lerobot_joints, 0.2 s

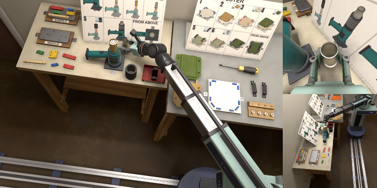R joints 53 89 148 148 33 -40 139, 666 -699 842, 73 -40 -55, -48 -88 0, 40. Torso joints 493. Base. Camera 566 11 1860, -2 -40 -92, -99 -12 7
{"j1.pos": 53.5, "j2.pos": 88.8, "j3.pos": 147.8, "j4.pos": 147.8, "j5.pos": 33.3, "j6.pos": -39.6, "j7.pos": 139.0, "grip.pos": 42, "t1.pos": 492.8, "forward.pos": 0.0, "left.pos": 0.0, "turn_left.pos": 0.0}

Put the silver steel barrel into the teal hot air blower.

{"j1.pos": 53.5, "j2.pos": 89.1, "j3.pos": 147.7, "j4.pos": 147.7, "j5.pos": 33.1, "j6.pos": -39.8, "j7.pos": 139.2, "grip.pos": 1, "t1.pos": 492.8, "forward.pos": -0.1, "left.pos": 0.0, "turn_left.pos": 0.0}
